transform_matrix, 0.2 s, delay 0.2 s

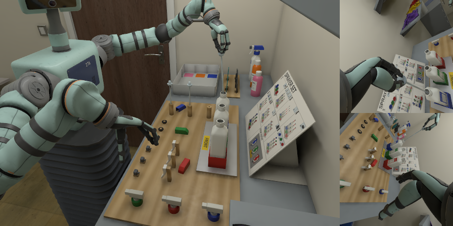R 429 -321 271, 28 -20 -94, 57 82 0, 81, tips 13 -10 103, 20 89 104, 6 90 105. L 602 161 395, 15 -5 -99, -70 70 -15, 5, tips 12 -29 104, 20 -47 105, 5 -46 105. Base. Camera 635 -724 647, -24 82 -52, 97 24 -5
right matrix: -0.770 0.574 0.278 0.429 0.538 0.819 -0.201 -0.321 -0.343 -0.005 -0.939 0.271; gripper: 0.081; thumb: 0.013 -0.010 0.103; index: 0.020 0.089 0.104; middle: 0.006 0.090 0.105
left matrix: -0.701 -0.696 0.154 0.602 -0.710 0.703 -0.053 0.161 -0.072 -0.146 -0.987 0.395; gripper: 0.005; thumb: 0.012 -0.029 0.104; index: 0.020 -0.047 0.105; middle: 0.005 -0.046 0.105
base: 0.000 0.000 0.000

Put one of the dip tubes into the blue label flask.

right matrix: -0.770 0.574 0.278 0.430 0.538 0.819 -0.200 -0.322 -0.342 -0.005 -0.940 0.271
left matrix: -0.703 -0.704 0.098 0.613 -0.710 0.703 -0.049 0.159 -0.034 -0.104 -0.994 0.317; gripper: 0.000; thumb: 0.014 -0.036 0.102; index: 0.019 -0.042 0.103; middle: 0.005 -0.044 0.104
